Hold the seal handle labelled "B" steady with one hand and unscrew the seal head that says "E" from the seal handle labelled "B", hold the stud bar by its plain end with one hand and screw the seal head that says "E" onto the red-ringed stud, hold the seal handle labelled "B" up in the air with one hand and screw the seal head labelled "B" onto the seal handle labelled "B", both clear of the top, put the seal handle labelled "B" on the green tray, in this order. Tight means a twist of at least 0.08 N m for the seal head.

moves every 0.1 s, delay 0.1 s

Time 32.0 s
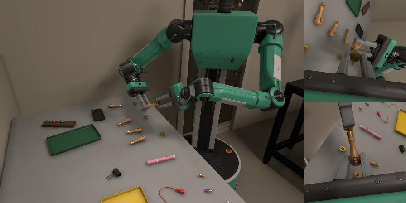C529 R494628469544565438444466425023e462625590 L508618465419547534465414536024e638618475

L501499501548472479500e496504504
L501499501549471479500
L501499501549471479500
L501498501548471479500
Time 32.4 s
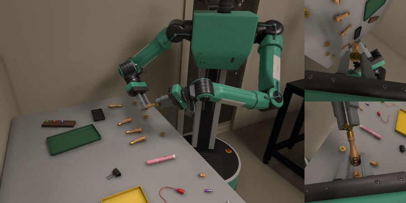C529 R494628469544566438444466424023e462625590 L508618465419547535442435451024e637620477

L501499501549471479500e495504505
L501499501549471479500
L501499501550470479500
L501499501549471479500
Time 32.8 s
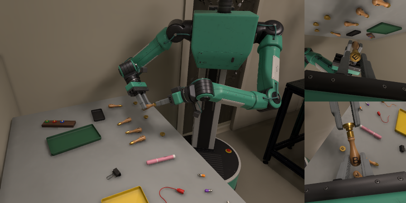C529 R494628469544565438444466424023e462625590 L508618465419547535463504407024e636621478

R501499500500501500500 L501499501550470478500e494505506
L501499501549471478500
L501499501549471479500
L501499501549471479500
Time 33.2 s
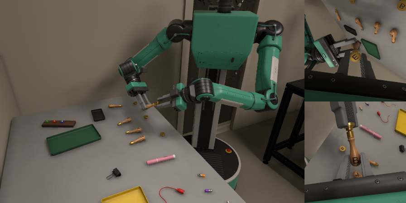C529 R494628469543566438444466425023e462625590 L508618465419547535511571431024e634623480

L502499501549471479500e494505507
R501498501 L501498501549471478500
L501499502550471478500
L501499501550471478500e493506508
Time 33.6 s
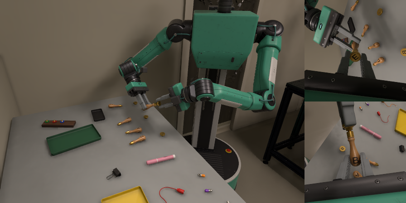C529 R494628469543565438444466425023e462625590 L508618465419547535548587494024e632625483

L502499501549471479500
L501498501549471478500
L501499501549471478500
L501499501549471479500e491506511
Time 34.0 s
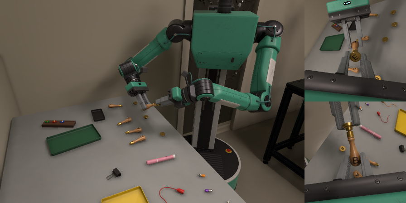C529 R494628469543565438444466425023e462625590 L508618465419547535554539574024e629627486

L502499501550471479500
L501498501546473480500
L501499501530483487500
L501499501512493495500
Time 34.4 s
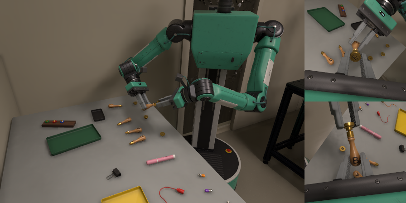C529 R494628469543565438443466425023e462625590 L508618465419547535525474593024e626629490

hold
hold
L501499501500500500510
L501499501500500500508
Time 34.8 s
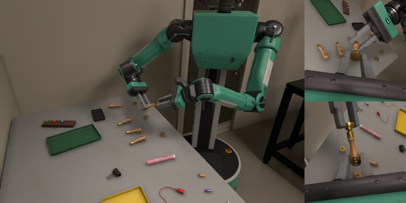C529 R494628469543565438444466425023e462625590 L508618465419547535524472593024e626630490

hold
hold
L501498501497502502500
L501498501480512509500
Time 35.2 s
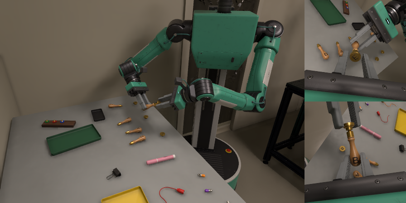C529 R494628469543566438444466425023e462625590 L508618465419547535524473593032e626629490

L501499501462522516500
L502499501452528521500e506495491
L502499501451529522500
L501499501451529522500
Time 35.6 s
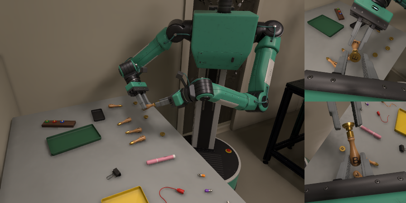C529 R494628469543566438444466425023e462626590 L508618465419547535554539574032e629628486

L501499500451528521500
L501499500450529522500e505494493
L501499501450529522500
L501499501451529522500
